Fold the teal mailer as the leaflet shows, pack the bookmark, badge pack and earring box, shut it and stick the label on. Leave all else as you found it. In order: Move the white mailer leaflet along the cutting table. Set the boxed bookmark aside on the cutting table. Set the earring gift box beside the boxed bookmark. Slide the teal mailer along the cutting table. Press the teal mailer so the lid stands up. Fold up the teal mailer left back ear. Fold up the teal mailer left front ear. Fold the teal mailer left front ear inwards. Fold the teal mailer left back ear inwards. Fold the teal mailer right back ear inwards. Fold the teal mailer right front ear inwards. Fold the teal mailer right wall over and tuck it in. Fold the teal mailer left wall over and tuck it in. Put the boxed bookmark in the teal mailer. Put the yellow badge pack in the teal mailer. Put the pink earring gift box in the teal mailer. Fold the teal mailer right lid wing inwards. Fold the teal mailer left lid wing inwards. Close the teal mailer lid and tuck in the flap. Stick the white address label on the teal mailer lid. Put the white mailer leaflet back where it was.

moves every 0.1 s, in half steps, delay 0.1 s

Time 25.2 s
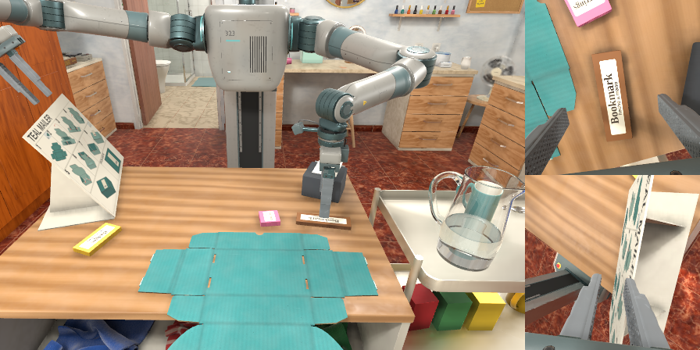C528 R354556469546587514416548474030e328507546 L544620434500600500517500598116e609537488

R608492404486510509500e532466437 L505572504e488532499
R608514401481514513500e531472441 L502558504500500500497
R600524405481514513500 L502542504
R573520432484510508500 L500522503500500500497
hold
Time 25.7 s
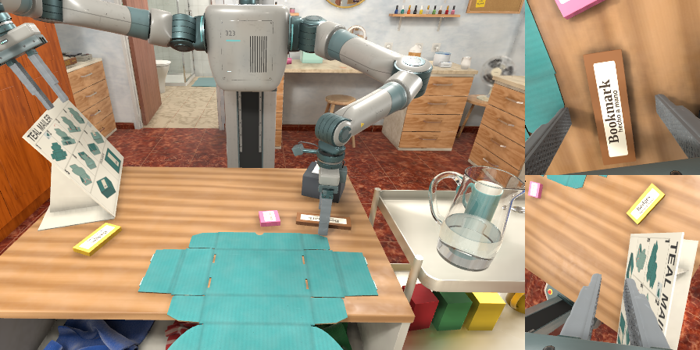C528 R376556449540592503411540477030e335499533 L545633435500600500517500598107e608544488

L502504501500500500497
hold
L502504504501500498497
hold
L504502505503500500497
